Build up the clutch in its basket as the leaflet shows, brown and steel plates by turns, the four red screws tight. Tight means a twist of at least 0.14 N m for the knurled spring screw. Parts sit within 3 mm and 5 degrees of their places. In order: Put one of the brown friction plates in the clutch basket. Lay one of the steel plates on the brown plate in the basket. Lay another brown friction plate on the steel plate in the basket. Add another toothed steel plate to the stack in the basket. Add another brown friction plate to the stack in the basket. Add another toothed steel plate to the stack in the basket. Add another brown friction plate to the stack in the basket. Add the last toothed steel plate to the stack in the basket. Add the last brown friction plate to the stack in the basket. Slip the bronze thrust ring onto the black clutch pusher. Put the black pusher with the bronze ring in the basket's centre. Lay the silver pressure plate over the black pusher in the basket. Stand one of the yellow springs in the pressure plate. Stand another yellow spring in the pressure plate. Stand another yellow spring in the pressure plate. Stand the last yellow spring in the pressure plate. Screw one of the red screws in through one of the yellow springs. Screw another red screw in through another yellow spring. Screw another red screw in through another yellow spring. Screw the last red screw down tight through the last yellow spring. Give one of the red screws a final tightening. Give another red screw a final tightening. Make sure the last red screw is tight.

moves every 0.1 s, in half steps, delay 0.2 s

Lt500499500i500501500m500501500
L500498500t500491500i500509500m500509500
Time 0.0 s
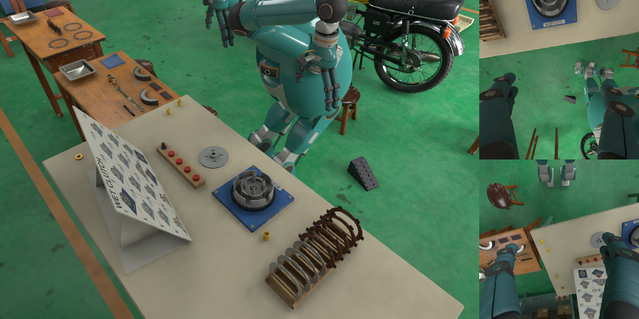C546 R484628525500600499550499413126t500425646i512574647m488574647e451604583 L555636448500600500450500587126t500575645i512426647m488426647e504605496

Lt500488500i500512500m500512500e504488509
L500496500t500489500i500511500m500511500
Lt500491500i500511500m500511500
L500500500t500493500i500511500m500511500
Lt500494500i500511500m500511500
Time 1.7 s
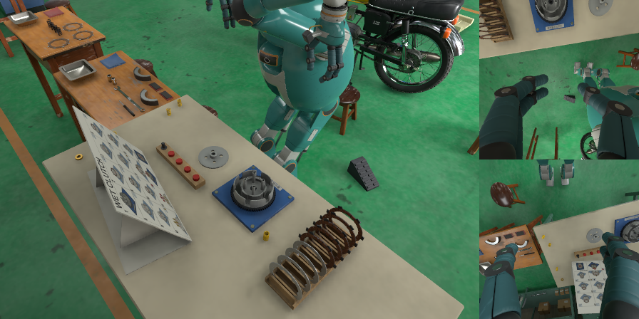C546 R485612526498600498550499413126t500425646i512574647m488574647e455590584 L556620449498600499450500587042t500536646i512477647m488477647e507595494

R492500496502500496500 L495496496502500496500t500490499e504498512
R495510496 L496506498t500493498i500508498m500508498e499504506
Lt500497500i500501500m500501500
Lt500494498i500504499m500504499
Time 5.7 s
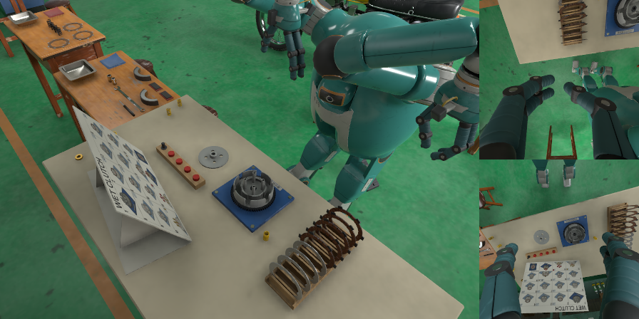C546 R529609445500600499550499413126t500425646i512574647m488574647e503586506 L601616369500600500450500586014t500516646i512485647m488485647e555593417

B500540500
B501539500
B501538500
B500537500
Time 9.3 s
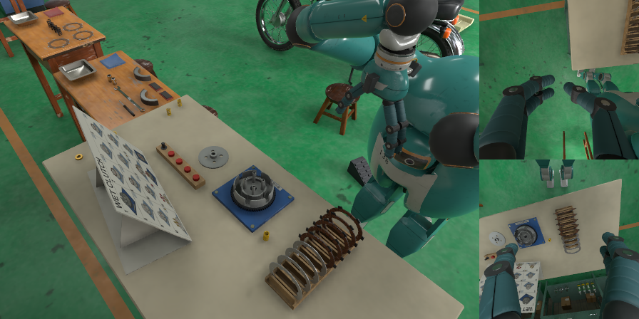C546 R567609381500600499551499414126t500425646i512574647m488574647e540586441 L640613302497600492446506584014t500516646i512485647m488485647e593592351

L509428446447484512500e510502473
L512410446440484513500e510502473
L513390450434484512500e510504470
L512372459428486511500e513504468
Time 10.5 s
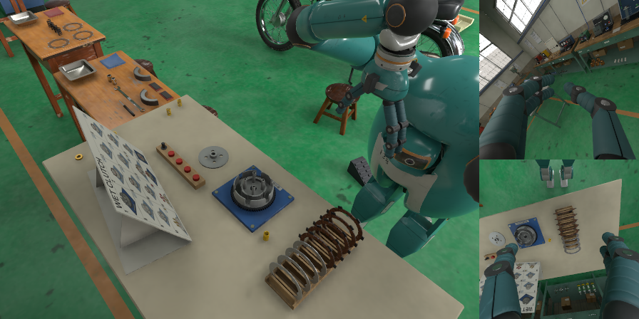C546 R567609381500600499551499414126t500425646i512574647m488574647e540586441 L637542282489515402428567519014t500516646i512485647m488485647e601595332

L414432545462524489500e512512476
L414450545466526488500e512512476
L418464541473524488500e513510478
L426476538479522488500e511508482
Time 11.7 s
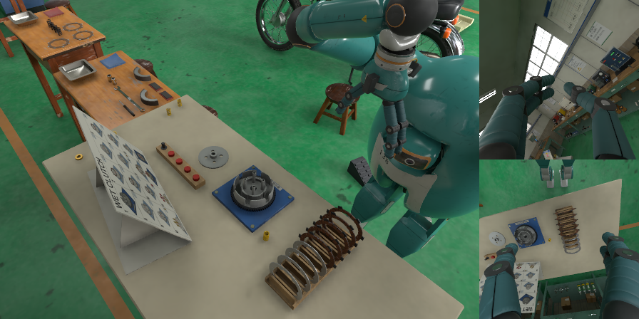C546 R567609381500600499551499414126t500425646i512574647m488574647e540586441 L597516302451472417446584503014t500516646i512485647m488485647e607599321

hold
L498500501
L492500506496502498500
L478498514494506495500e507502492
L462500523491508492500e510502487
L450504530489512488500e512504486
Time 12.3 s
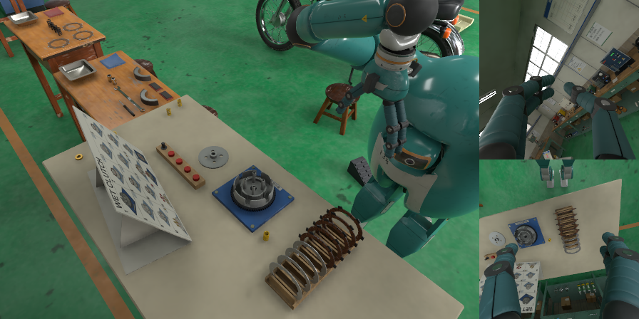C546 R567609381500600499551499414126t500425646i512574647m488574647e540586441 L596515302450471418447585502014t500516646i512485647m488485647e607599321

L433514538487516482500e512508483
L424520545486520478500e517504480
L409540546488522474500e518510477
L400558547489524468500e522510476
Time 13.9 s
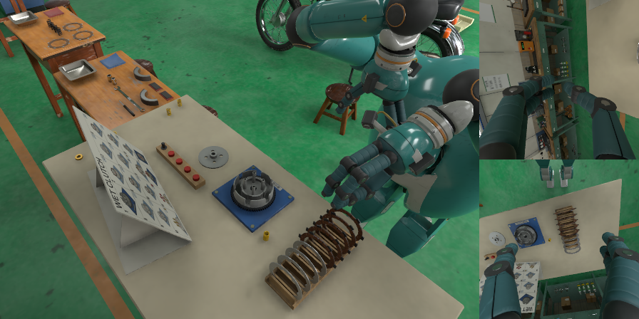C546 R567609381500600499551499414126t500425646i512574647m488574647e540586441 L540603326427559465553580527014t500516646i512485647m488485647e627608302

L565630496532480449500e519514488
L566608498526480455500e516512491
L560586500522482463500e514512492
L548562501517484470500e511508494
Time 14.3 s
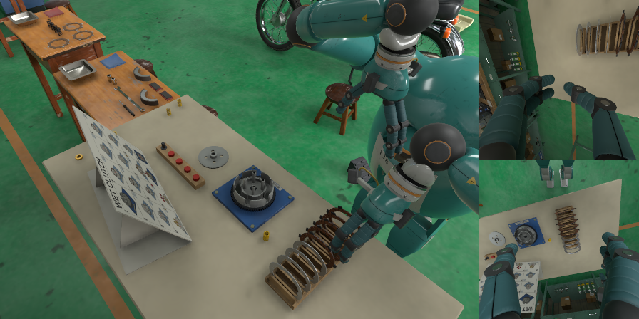C546 R567609381500600499551499414126t500425646i512574647m488574647e540586441 L553638325462590478573544552014t500516646i512485647m488485647e633611299

L536542501513488478500e508504497
L521526502508494487500
L510510500504498495500
L503504500
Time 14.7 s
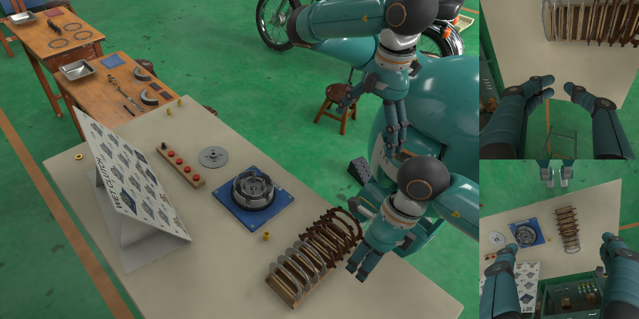C546 R567609381500600499551499414126t500425646i512574647m488574647e540586441 L564653326486598488573519565014t500516646i512485647m488485647e635613298

hold
hold
R487508510500492500500e493498518 L503504520
R474516519500484500500e486496535 L509510546
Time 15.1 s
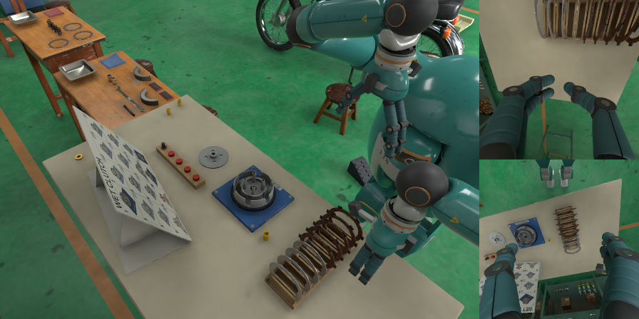C546 R567609381500600499551499414126t500425646i512574647m488574647e540586441 L565654326488599490573516566014t500516646i512485647m488485647e636613297

R460524533500476500500e481496554 L514518572
R448532541500470500500e478500564 L519524588
R444534545500464500500e480500570 L520522600
R441538544502464499500e486496571 L521528604
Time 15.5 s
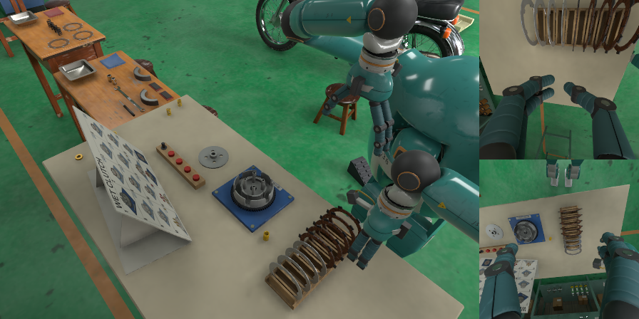C546 R561613386500600499562499421126t500425646i512574647m488574647e537585448 L567657337488599490573516566014t500516646i512485647m488485647e633614298

R441536544500464500500e490496570 L522528606500500500500
R441534544500464500500e488508564 L523526603
R440536547500462500500e483526558 L521526602
R442538546500462500500e482534553 L519526591
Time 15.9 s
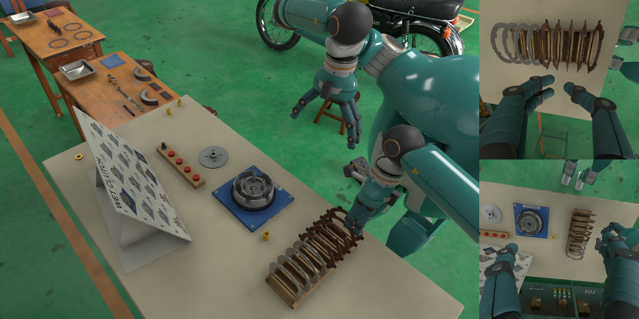C546 R548620395500600499580500441126t500425646i512574647m488574647e534585463 L572663360488599489573516566014t500516646i512485647m488485647e622616304

R441534544500464500500 L514526565
R441538544500464500500 L509530536
R442536543500464500500 L504520515
R442536543501464502500 L500506503
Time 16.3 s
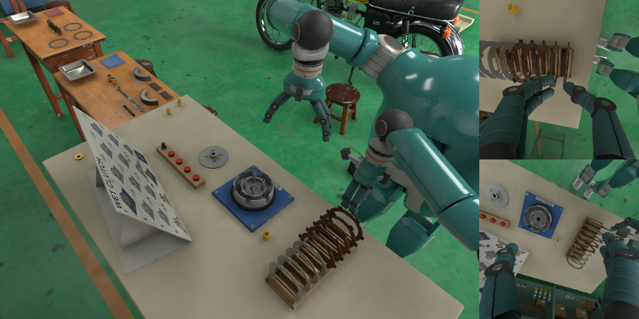C546 R535628405501600499594499465126t500425646i512574647m488574647e531591475 L575669376489599489573516566014t500516646i512485647m488485647e609619314

R441536544501464502500
R442538546500462500500
R442536546500462500500 L500500500
R442536546500464500500e503518538
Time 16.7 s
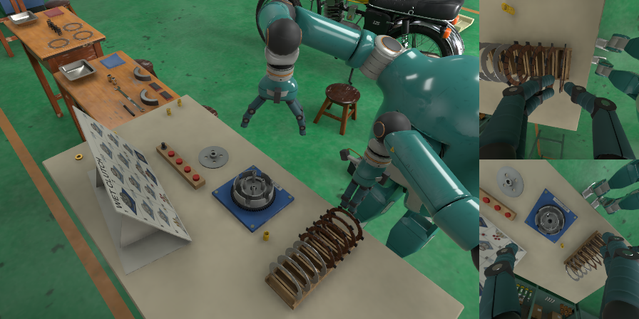C546 R522636414500600499600500491126t500425646i512574647m488574647e529598484 L575671377489599489573515566014t500516646i512485647m488485647e608620315

R441536544500464500500e504514532
R441538544501464502500
R442538546501462502500
R442536543500462500500
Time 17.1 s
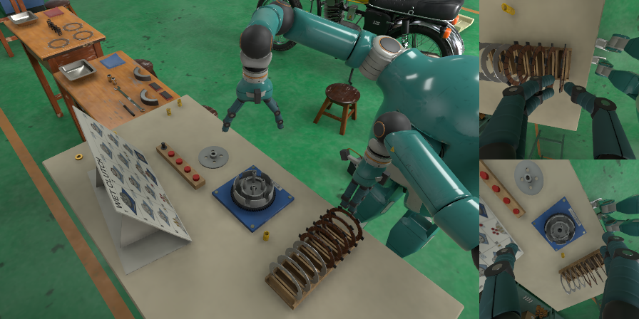C546 R510644424501600499598500518126t500425646i512574647m488574647e529603493 L575671377489599489573515566014t500516646i512485647m488485647e608620315

R441536544500464500500
R444538545500464500500
R444536545500464500500
R446534541500466500500
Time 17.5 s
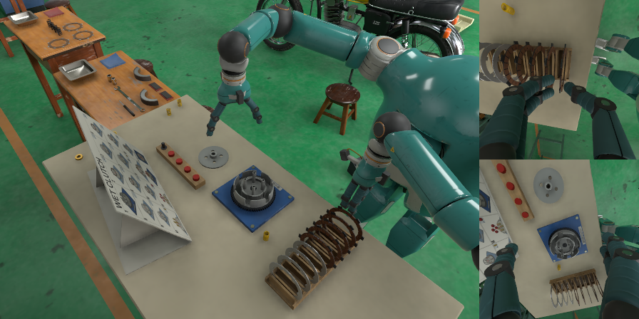C546 R497652433501600500590500544126t500425646i512574647m488574647e530607498 L575671377489599489573515566014t500516646i512485647m488485647e608620315

R455528534501472502500
R469520526501480502500
R482510513501488502500
hold
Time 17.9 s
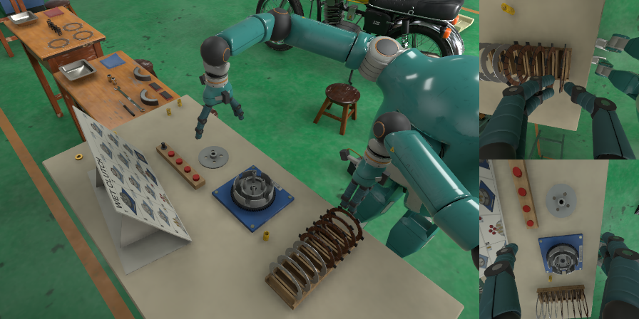C546 R486659441501600500577499563126t500425646i512574647m488574647e530611500 L575671377489599489573515566014t500516646i512485647m488485647e608620315

hold
hold
hold
L500520500501500502500
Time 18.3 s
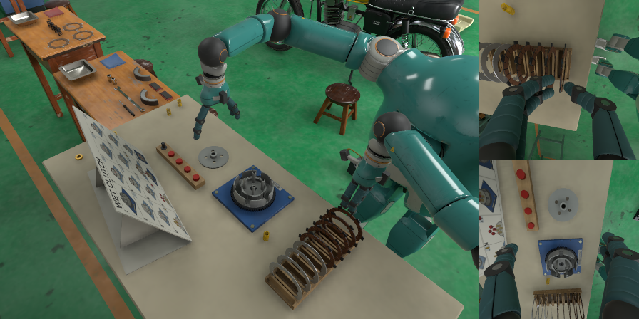C546 R485660442500600501575500566126t500425646i512574647m488574647e530612500 L575671377489599489573515566014t500516646i512485647m488485647e608620315

L499538498
L499546498503500500500
L500540500
L500524500
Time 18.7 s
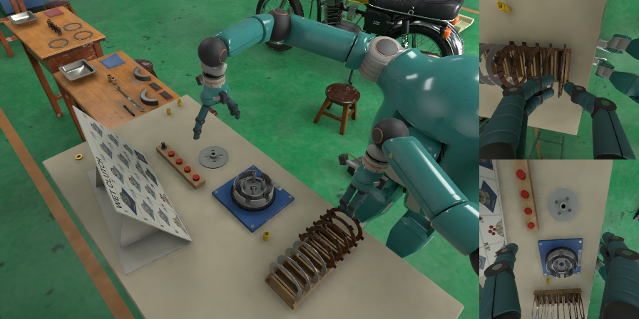C546 R485660442500600501575500566126t500425646i512574647m488574647e530612500 L575676377488599490573515567014t500516646i512485647m488485647e609623314

hold
L500500500
hold
Lt500496500i500504500m500504500
Lt500495500i500505500m500505500
Lt500495500i500505500m500505500
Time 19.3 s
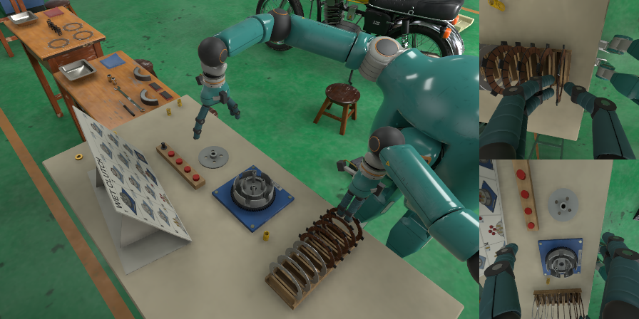C546 R485659442500600501575500566126t500425646i512574647m488574647e530612500 L575680377488599491573515567014t500516646i512485647m488485647e609627314

Lt500495500i500505500m500505500
Lt500495500i500505500m500505500
Lt500495500i500505500m500505500
Lt500495497i500504498m500504498
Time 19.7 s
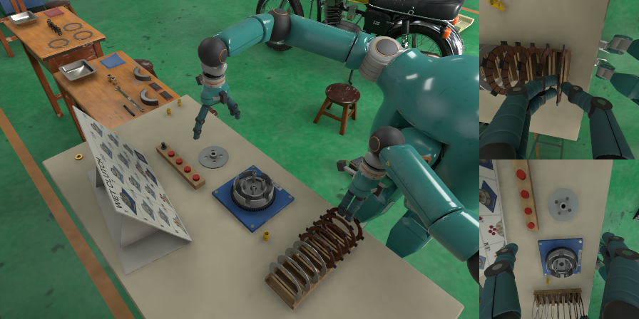C546 R485659442500600501575500566126t500425646i512574647m488574647e530612500 L575680377488599491573515567004t500511646i512490647m488490647e609627314

Lt500484491i500512494m500512494
Lt500475483i500520488m500520488
Lt500473482i500522488m500522488
Lt500473483
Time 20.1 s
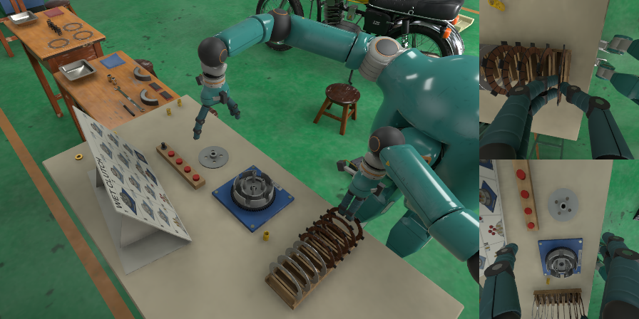C546 R485660442500600501575500566126t500425646i512574647m488574647e530612500 L575680377488599491573515567000t500508645i512493646m488493646e609627314

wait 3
L500496500
L500480500
L500458500
L499430498
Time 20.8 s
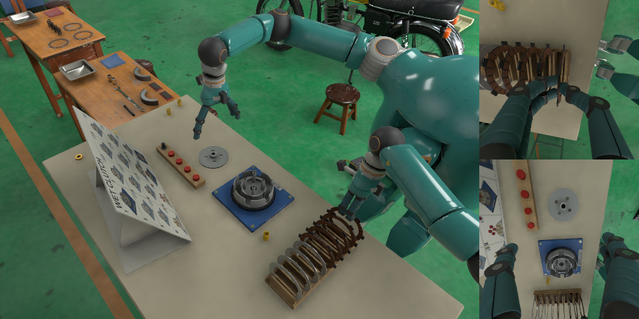C546 R485660442500600501575500566126t500425646i512574647m488574647e530612500 L575680377488599491573515567000t500507644i512493646m488493646e609626314

L499410498e500434503
Re502492503 L497398500495502504500e505404506
L495402506492510509500e504406515
L478430527485524524500e488434531
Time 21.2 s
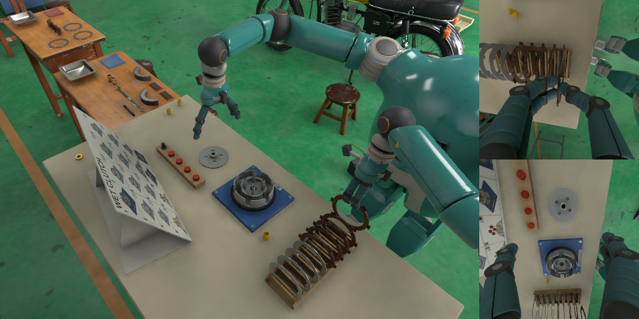C546 R485660442500600501575499566126t500425646i512574647m488574647e530612500 L575664377488599491573515566000t500507644i512493646m488493646e609617314

L458472547479538536500e469466546
L440502563477544542500
L430520570481542544500
L427534565485542546500
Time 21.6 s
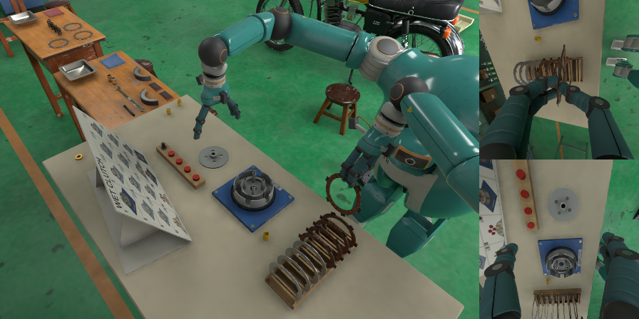C546 R485659442500600501575500566126t500425646i512574647m488574647e530610500 L568652384466592483579538547000t500507644i512493646m488493646e607603320

L423540558489544548500
L420546550492544549500
L420552543494542549500
L418556537500542550500
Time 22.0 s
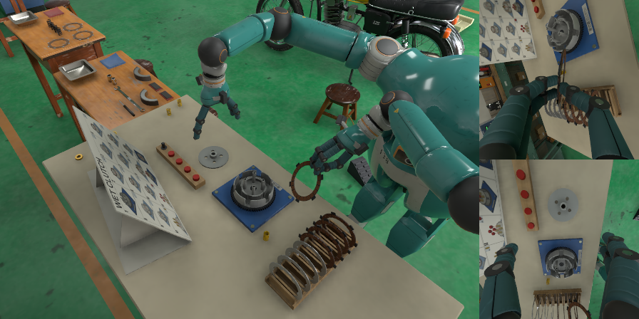C546 R485660442500600501575500566126t500425646i512574647m488574647e530610500 L551658397433573489571568517000t500507644i512493646m488493646e598607330

L418560531502544549500
L424562525502542549500
L433562521504540545500
L457558512505532536500
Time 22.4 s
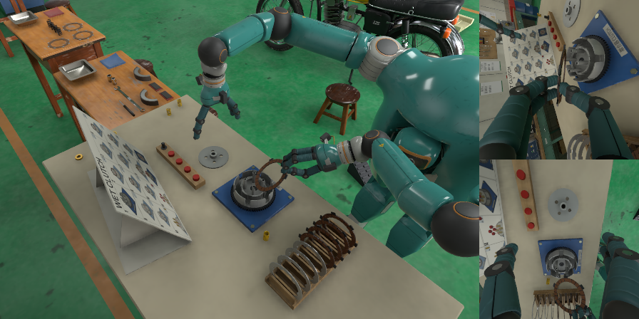C546 R485659442500600501575500566126t500425646i512574647m488574647e530610500 L532669405411545512545589498000t500507644i512493646m488493646e598622328

L481548504504524525500
L496530498502512513500t500475484i500522488m500522488
hold
L500504500
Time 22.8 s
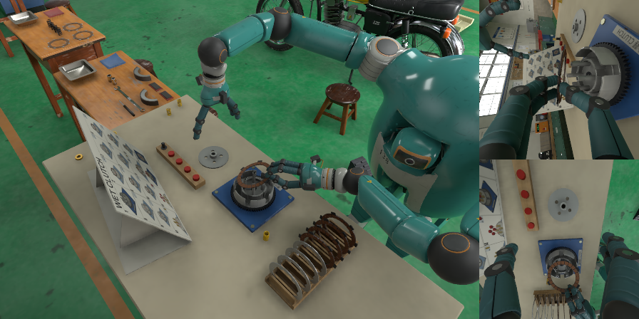C546 R485660442500600501575500566126t500425646i512574647m488574647e530610500 L524679407408523531522597492000t500507644i512493646m488493646e602640324

hold
hold
hold
L500512500504500505500e503518500
L503524500507498510500e510542503
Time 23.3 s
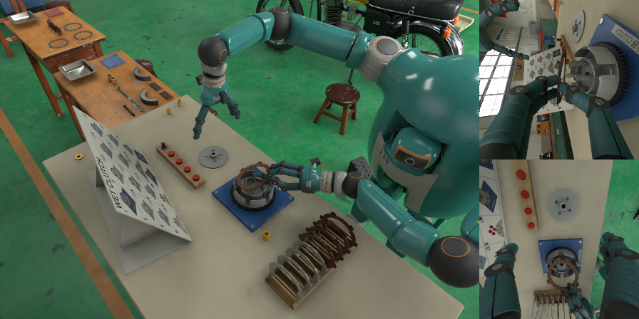C546 R485659442500600501575500566126t500425646i512574647m488574647e530610500 L524680407408522531521598492000t500507644i512493646m488493646e603643324

L503530500506498511500e512550506
L502526499503498508500e512540506
L501528502e509530506
L501524502501500502500e505520506
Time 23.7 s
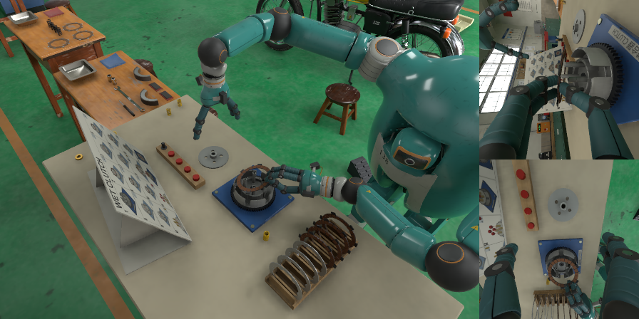C546 R485660442500600501575500566126t500425646i512574647m488574647e530611500 L524684407406516531516599496000t500507644i512493646m488493646e605649324

L500514500
hold
hold
L500500500t500487494i500512495m500512495
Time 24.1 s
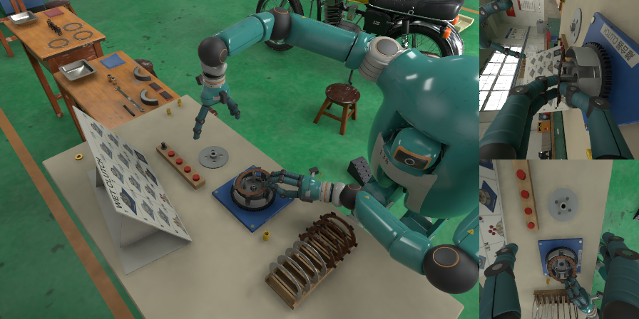C546 R485659442500600501575500566126t500425646i512574647m488574647e530611500 L524689407406514531514599497000t500507644i512493646m488493646e606654325

Lt500501500i500501500m500501500
L500498500t500502500i500499500m500499500
Lt500503500i500497500m500497500
L497498500t500503499i500497499m500496499
L497496500t500506500i500495499m500495499
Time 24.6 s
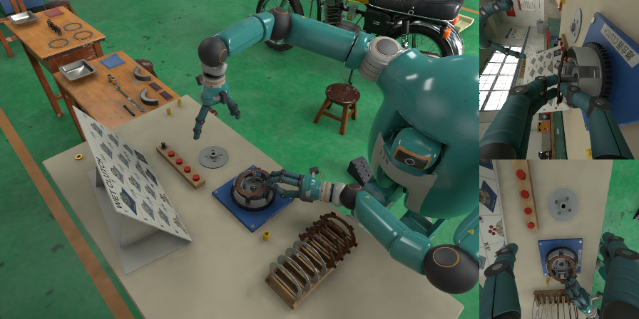C546 R485659442500600501575500566126t500425646i512574647m488574647e530611500 L524689407406514531514599497000t500509645i512492647m488492647e606654325

L500494500t500508501i500495500m500495500
L502494499t500509502
L506496498t500508502
L514496495
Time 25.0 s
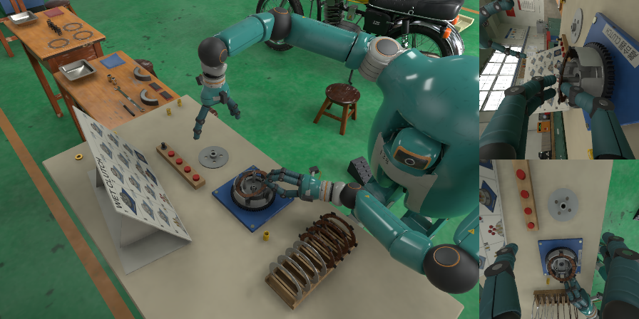C546 R485660442500600501575500566126t500425646i512574647m488574647e530611500 L524688407406515531514599497008t500512644i512487646m488487646e606653325

L528496491t500504501
L538490484500498497500t500500501
L525470474498486481500t500497500e494454485
L505450464497474462500e471412494
